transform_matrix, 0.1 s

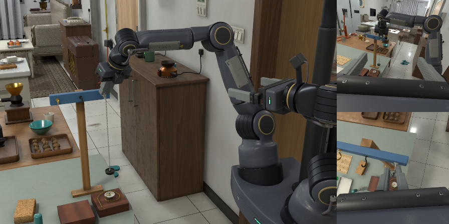R 562 -384 423, 29 -48 -83, -91 -41 -8, 13. L 267 107 550, 35 -93 -7, -93 -36 6, 110. Camera 739 951 832, -28 -90 -35, -96 29 0
right matrix: 0.308 -0.907 0.288 0.562 -0.775 -0.415 -0.476 -0.384 0.551 -0.076 -0.831 0.423; gripper: 0.013
left matrix: 0.080 -0.932 0.353 0.267 -0.044 -0.357 -0.933 0.107 0.996 0.060 -0.069 0.550; gripper: 0.110

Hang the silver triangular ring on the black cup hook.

right matrix: 0.316 -0.903 0.292 0.566 -0.772 -0.423 -0.474 -0.382 0.552 -0.076 -0.831 0.431; gripper: 0.000
left matrix: 0.080 -0.932 0.353 0.267 -0.044 -0.357 -0.933 0.107 0.996 0.059 -0.069 0.550
